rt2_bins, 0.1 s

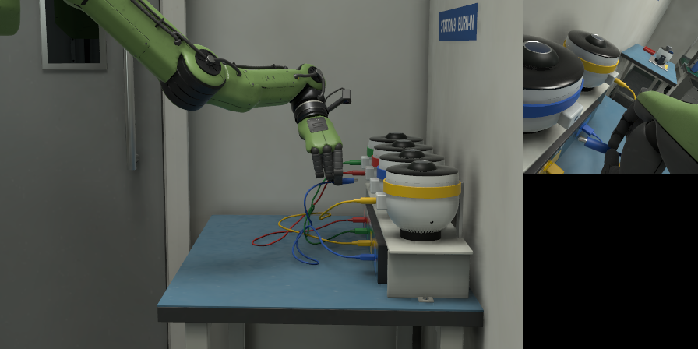R 384 -571 140, 5 -17 -99, -86 -51 5, 0, tips 17 38 106, 19 52 108, 7 45 63, -11 43 56. Base. Camera -1046 -1112 406, 89 43 -16, 44 -90 -1

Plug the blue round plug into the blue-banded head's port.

0 125 128 127 130 131 117 254 128 128 128 128 128 128 128 128 128 128 128 128 128 128 128
